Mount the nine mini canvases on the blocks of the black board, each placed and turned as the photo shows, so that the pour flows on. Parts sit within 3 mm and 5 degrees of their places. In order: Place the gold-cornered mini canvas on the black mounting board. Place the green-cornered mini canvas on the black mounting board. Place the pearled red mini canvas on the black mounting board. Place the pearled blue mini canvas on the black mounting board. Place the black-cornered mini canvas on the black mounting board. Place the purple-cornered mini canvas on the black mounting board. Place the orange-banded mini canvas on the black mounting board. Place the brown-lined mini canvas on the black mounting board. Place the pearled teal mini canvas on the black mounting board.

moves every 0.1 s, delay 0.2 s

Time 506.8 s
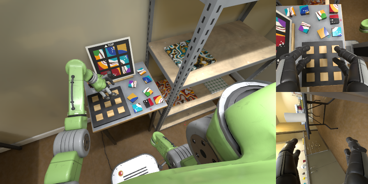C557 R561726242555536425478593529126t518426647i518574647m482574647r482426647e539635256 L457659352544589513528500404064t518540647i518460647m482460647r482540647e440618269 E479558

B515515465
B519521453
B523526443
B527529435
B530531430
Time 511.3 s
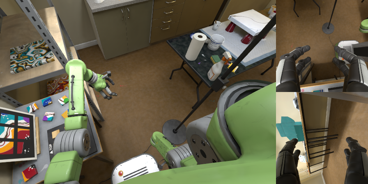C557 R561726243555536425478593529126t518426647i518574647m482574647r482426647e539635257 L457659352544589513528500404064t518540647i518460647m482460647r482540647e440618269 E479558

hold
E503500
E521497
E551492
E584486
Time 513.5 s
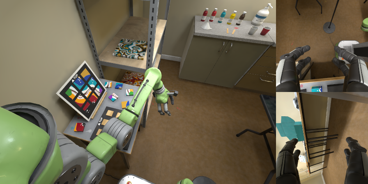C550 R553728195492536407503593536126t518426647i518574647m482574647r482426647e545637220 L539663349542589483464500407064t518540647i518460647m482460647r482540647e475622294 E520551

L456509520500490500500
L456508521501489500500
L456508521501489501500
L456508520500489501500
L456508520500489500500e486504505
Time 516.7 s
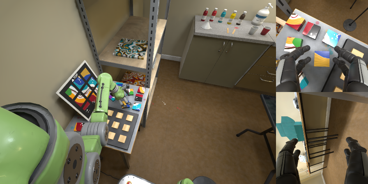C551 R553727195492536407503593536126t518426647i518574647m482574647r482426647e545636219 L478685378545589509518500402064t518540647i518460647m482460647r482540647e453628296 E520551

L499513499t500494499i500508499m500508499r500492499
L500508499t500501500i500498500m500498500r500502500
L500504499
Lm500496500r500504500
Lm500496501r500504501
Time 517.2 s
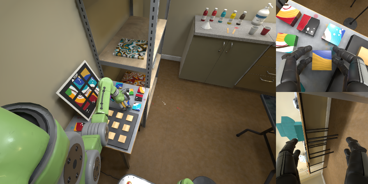C551 R553727195492536407503593536126t518426647i518574647m482574647r482426647e546636219 L477694378545589508517500402056t518536646i518465646m482465646r482536646e453630296 E520551

Lm500496501r500505501
hold
Lt500497500i500503500m500502500r500499500
Lt500496500i500506500m500506500r500494500
Lt500483497i500525495m500525495r500475495
Lt500470491i500542484m500544484r500457484
Lt500502501i500497501m500501501r500500501
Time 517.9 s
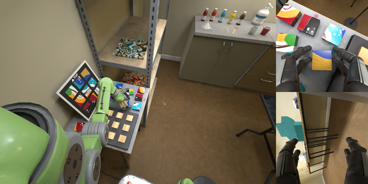C550 R553727195492536407503593536126t518426647i518574647m482574647r482426647e545636220 L477694378545589508518500402053t518535646i518466646m482464646r482535646e453630297 E520551

L501500498m500499501r500501501
L500496498t500518505
L500489498
L497481497500501500500
L489478490500506500500m500502499
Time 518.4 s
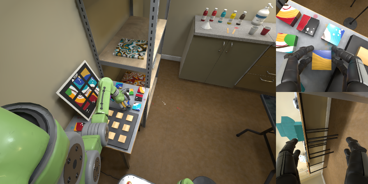C551 R553727195492536407503593536126t518426647i518574647m482574647r482426647e546636219 L477693378545589508518500402048t518533647i518469647m482465647r482535647e453630296 E520551

L480478483500510500500
L474482479500514500500
L470489476500516500500m500502500
L469494474499516500500
L469498475499516500500m500503500r500498500
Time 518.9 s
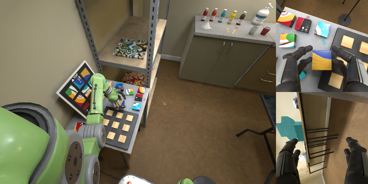C550 R553727195492536407503593536126t518426647i518574647m482574647r482426647e545636220 L468683370545589501501501400051t518534647i518467647m482465647r482535647e450628294 E520551

L472501478499515500500r500498499
L477503481499512500500m500503499
L484506486500508500500r500497499
L491506491500505500500
L496504495
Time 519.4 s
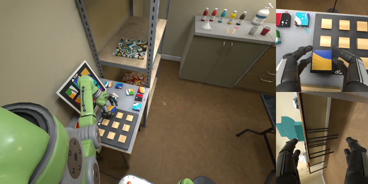C551 R553727195492536407503593536126t518426647i518574647m482574647r482426647e546636220 L453683359544589489476500403051t518534647i518467647m482466647r482535647e446627291 E520551

Lm500503500
Lr500496500
hold
L500499499500501500500
L500504499
L500509500500501500500m500504500r500496499
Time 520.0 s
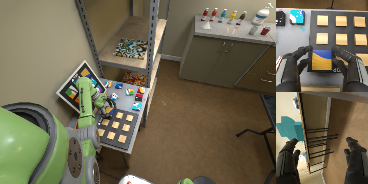C551 R553727195492536407503593536126t518426647i518574647m482574647r482426647e546636219 L451685357544589488473500404051t518534647i518467647m482465647r482535647e445627291 E520551

L500510500
L501509499
L500507499
L500503499r500496500
L500501499
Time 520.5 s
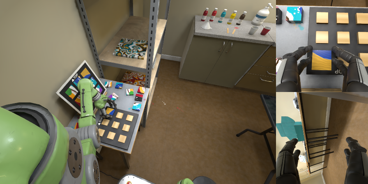C551 R553727195492536407503593536126t518426647i518574647m482574647r482426647e546636219 L451689357544589487471500404051t518534647i518467647m482465647r482534646e445629291 E520551

Lm500504499
Lr500495500
hold
hold
L500498499
L500494498m500505500r500494500
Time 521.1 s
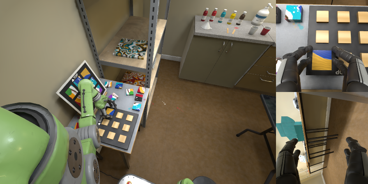C550 R553727195492536407503593536126t518426647i518574647m482574647r482426647e546636220 L451690358544589487471500404051t518534647i518467647m482466646r482535647e445629292 E520551

L500491499500500500500r500494499
L501489499
L501488499m500505499
L500489499
L500494498
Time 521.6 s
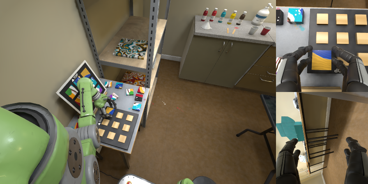C551 R553727195492536407503593536126t518426647i518574647m482574647r482426647e546636219 L451686357544589487471500404051t518534647i518467647m482465647r482534647e445628291 E520551

L500497499m500506499
hold
hold
L500506498
L500511497501500500500
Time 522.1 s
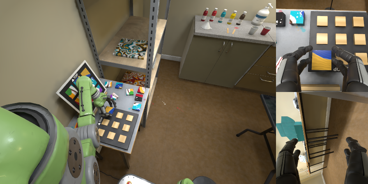C551 R553727195492536407503593536126t518426647i518574647m482574647r482426647e546636220 L451684357544589487471500404051t518534647i518467647m482465647r482534647e445626291 E520551

L500511497
L501509498
L500507499m500507499
L500505499
L500502499
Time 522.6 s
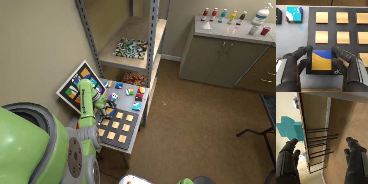C550 R553727195492536407503593536126t518426647i518574647m482574647r482426647e546636220 L451689357544589487471501404051t518534647i518467647m482465647r482534647e445629291 E520551

Lr500495499
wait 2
Lt500505500i500494500m500501499r500501499
Lt500507500i500493500m500499500r500503500
Lm500498500r500504500
Lm500497500r500505500
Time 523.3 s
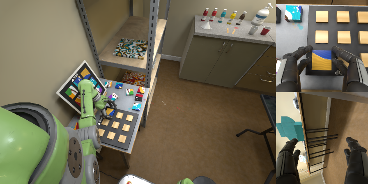C550 R553727195492536407503593536126t518426647i518574647m482574647r482426647e546636220 L451690357544589487472500404053t518535647i518466647m482466647r482534646e445629291 E520551

Lm500496500r500505500
Lm500496500r500506500
L500499499m500496500
L501496499m500496500r500505501
L502491501500498500500r500502501
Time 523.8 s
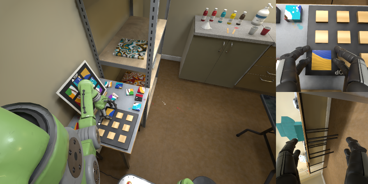C550 R553727195492536407503593536126t518426647i518574647m482574647r482426647e546636220 L451690357544589487471501404064t518540647i518460647m482463646r482538646e445629291 E520551

L503484503500495500500r500499501
L506482510500488499500r500498500
L512484520500477499500
L516488527500470498500
L518491530501466497500
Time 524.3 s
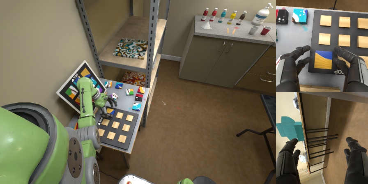C550 R553727195492536407503593536126t518426647i518574647m482574647r482426647e546636220 L453684360545589492481501402064t518541647i518460647m482459646r482541647e445627290 E520551

L519493532501464497500
L520495532501464498500
L520497532502464498500
L520498532502464498500
L520499532503464498500
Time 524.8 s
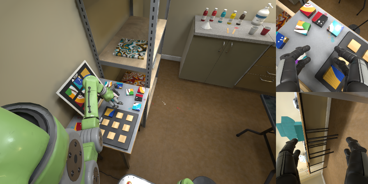C551 R553727195492536407503593536126t518426647i518574647m482574647r482426647e546636219 L463680377544587521543499410064t518541647i518460647m482459646r482541646e449628288 E520551

L520500532503464499500
L520501532503464499500
L521503532503464499500
L519504530503467500500
L517505526503472500500
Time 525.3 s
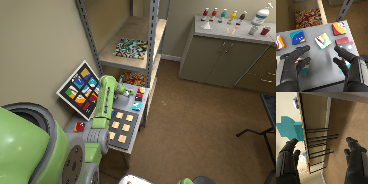C550 R553727195492536407503593536126t518426647i518574647m482574647r482426647e546636220 L473680396523585547590499457065t518541647i518460647m482459646r482541646e456629290 E520551

L513506520503478500500
L508508512502485500500
L504506506501492500500
hold
L500500499500499501500
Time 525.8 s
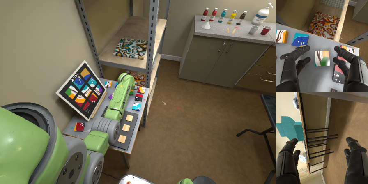C551 R553727195492536407503593536126t518426647i518574647m482574647r482426647e545636219 L480684409499583555600500503065t518541647i518460647m482459646r482541646e464625299 E520551

hold
L500499499
hold
L500505499
L499515498
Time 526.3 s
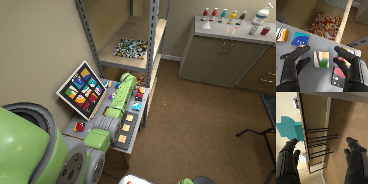C551 R553727195492536407503593536126t518426647i518574647m482574647r482426647e545636219 L481685410497583556600500506065t518541647i518460647m482459646r482541646e465625300 E520551

L498519498
L498516499
L499510500
L500506499
hold
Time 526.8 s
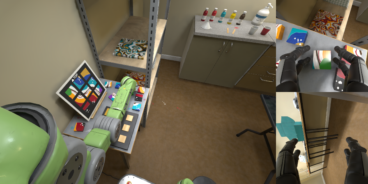C551 R553727195492536407503593536126t518426647i518574647m482574647r482426647e545636219 L480692410496583555600500506065t518541647i518460647m482459646r482541646e465626301 E520551

hold
L500500499
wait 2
Lt500495500i500505500m500505501r500495501
hold
Lt500495500i500505500m500505500r500495500
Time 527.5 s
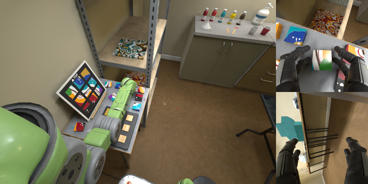C550 R553727195492536407503593536126t518426647i518574647m482574647r482426647e545636219 L480694410497583556600500506064t518541647i518460647m482459646r482540646e465626301 E520551

Lt500499500i500501500m500501500r500499500
Lt500491499i500512498m500512498r500487498
Lt500483496i500524494m500524494r500475494
L500498499t500478494i500531491m500531491r500468491
L500496499t500506501i500492502m500499501r500499501
L499489498
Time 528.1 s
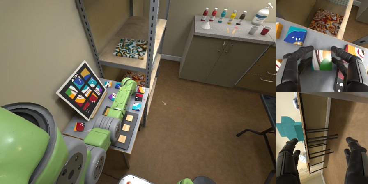C550 R553727195492536407503593536126t518426647i518574647m482574647r482426647e545636219 L480694410497583556600500506038t518528646i518474645m482467646r482534646e465626301 E520551

L498481496501502500500
L494477487500508500500r500499500
L487478472500516500500i500497500
L480481460500524500500r500498499
L476484453500529500500m500502499
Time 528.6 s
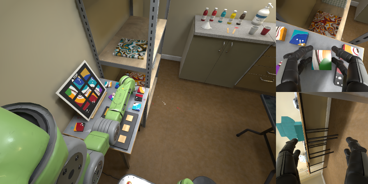C551 R553727194492536407503593536126t518426647i518574647m482574647r482426647e545636219 L479687407500583556600500501050t518533647i518467647m482465647r482535647e463627297 E520551

L476488450500532500500
L476492450499533500500r500498499
L476494450499533500500
L476496450500533499500
L476497449500533499500m500503500
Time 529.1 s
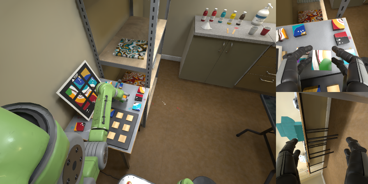C550 R553727195492536407503593536126t518426647i518574647m482574647r482426647e546637220 L468679383528583548586501450051t518534647i518466647m482465647r482535647e454631276 E520551

L476498449499533500500r500497500
L476500449499533500500
L476501449499533500500
L476503449499534500500e494496502
L476505450499534500500m500504500
